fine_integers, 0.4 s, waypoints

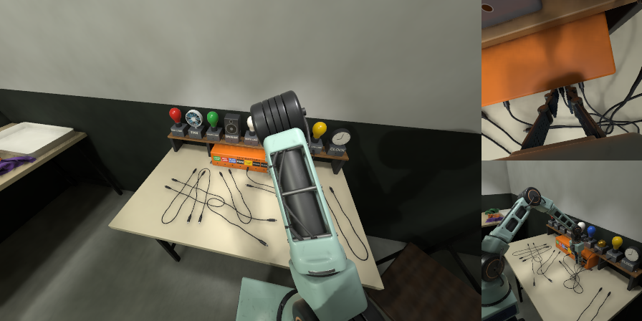R 622 94 864, 17 0 -98, -1 -100 0, 18. Base. Camera 1 151 1513, 72 14 -68, 19 -98 0
62198,9422,86418,31263,-92,2743,1846,0,0,0

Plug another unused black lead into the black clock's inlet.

61974,9479,87238,31259,-92,2757,2567,-12,0,0
